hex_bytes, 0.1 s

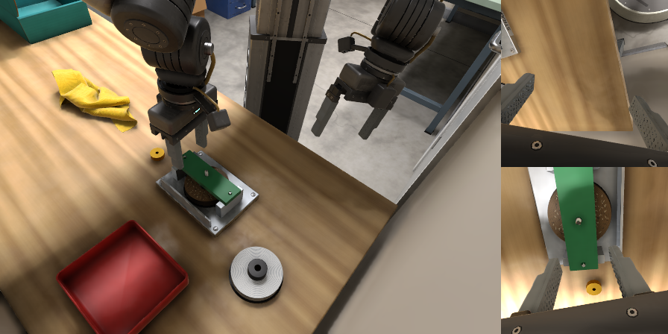R -79 420 381, 0 100 0, -55 0 -84, 55. L 209 397 433, -23 95 -19, 92 28 28, 110. Camera 514, 6 77 64, 100 -8 0

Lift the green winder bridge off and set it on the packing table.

87B7FB8598008018737F7800800800800800800000
